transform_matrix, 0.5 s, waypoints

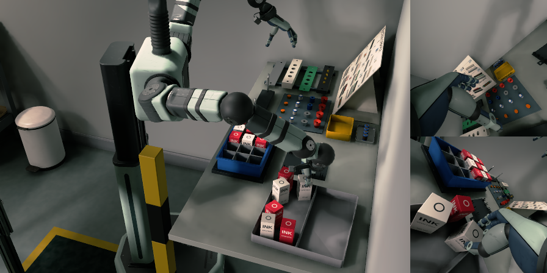R 548 -249 83, -1 0 -100, -9 100 0, 21, tips 12 17 104, 14 63 105, 6 37 59, -8 34 52. L 469 227 344, 0 0 -100, -100 0 0, 81, tips 13 10 103, 18 -89 104, 3 -89 105, -11 -90 102. Base. Camera 359 -1401 1076, -10 81 -58, 99 10 -3
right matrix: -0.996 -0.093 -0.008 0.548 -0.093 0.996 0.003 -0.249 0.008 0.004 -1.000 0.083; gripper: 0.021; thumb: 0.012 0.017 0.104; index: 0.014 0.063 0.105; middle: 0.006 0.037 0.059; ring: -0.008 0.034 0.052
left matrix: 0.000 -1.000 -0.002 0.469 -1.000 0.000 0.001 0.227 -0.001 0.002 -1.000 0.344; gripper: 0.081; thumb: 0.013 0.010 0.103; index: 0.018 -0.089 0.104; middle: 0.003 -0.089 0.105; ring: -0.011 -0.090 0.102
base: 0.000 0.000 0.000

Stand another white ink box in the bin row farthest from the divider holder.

right matrix: -0.996 -0.093 -0.008 0.549 -0.093 0.996 0.003 -0.249 0.008 0.004 -1.000 0.096; gripper: 0.007; thumb: 0.014 0.026 0.103; index: 0.014 0.052 0.103; middle: 0.006 0.037 0.055; ring: -0.008 0.034 0.049
left matrix: 0.000 -1.000 -0.002 0.469 -1.000 0.000 0.000 0.227 0.000 0.002 -1.000 0.344
